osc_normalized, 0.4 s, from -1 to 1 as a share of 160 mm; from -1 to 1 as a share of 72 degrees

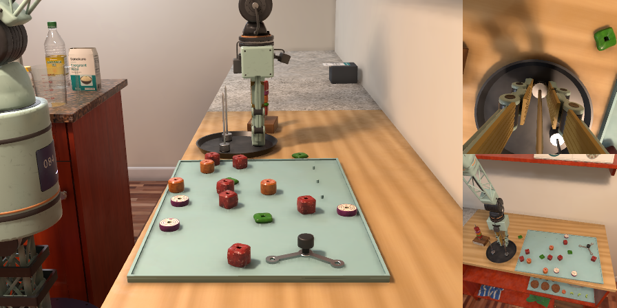R 720 5 916, 0 0 -100, 6 -100 0, 27. Base. Camera 744 -1412 1308, -7 95 -30, 100 6 -3

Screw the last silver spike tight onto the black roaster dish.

[0.001, -0.002, -0.001, -0.001, 0.003, -0.489, 1.00, 0.000, 0.000, 0.000]
